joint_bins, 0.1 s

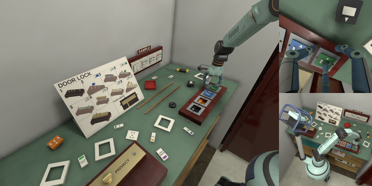R joints 37 38 93 11 42 40, 431 -321 55, 5 2 -100, 9 -100 -2, 59, tips 0 -37 147, 33 19 147, -31 18 144. Torso joints 288. Base. Camera 160 465 547, 64 -48 -60, -63 -77 -6

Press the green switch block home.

128 128 129 128 127 128 108 128 128 128 128 128 128 127 128 128 128 128 128 128
